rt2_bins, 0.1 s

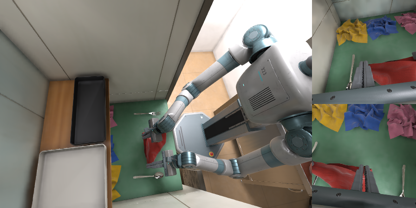R 631 63 878, 39 1 -92, 3 -100 0, 7. L 621 240 876, 72 0 -69, 0 -100 0, 2. Base. Camera 696 257 1850, -16 -38 -91, -98 13 12

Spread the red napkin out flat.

0 127 126 128 130 127 128 244 127 128 128 128 128 128 248 128 128 128
